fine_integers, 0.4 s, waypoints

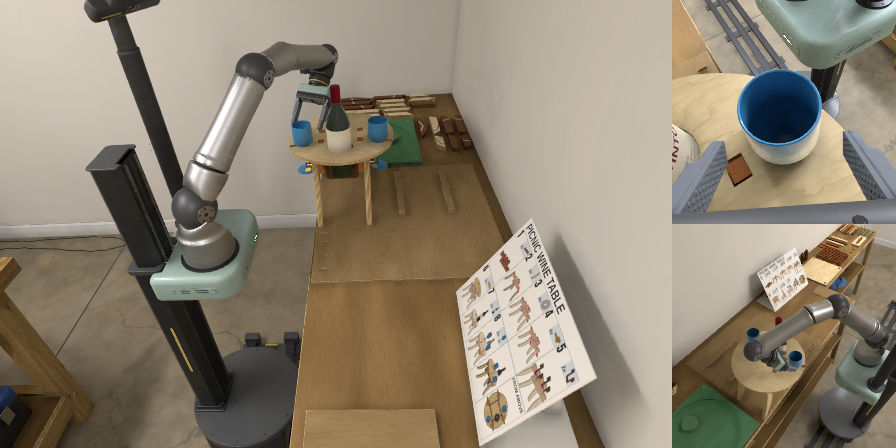R 304 395 310, -31 -59 -74, -89 46 1, 88. Base. Camera 501 -913 929, -8 78 -62, 100 4 -8
30414,39480,31017,12891,-21018,4855,8802,0,0,0

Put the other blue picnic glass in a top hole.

29265,41584,36996,14252,-23298,3307,8802,4,0,-1
